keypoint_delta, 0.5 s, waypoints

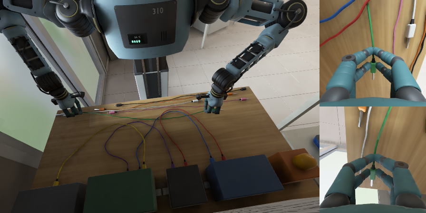R -459 617 424, -1 100 0, 29 0 -96, 0, tips 19 -2 130, 19 8 130, -19 12 130, -19 -11 130. L 234 624 427, 0 100 4, -1 -4 100, 0, tips 19 5 132, 19 -4 132, -19 -10 130, -19 13 130. Base. Camera 674, -3 81 59, 100 4 0

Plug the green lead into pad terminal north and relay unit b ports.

R504473456495499499503500502t500524483i500463471m500462473r500537474 L495479547482463602492484599t500472481i500541465m500538473r500462474 B500500500
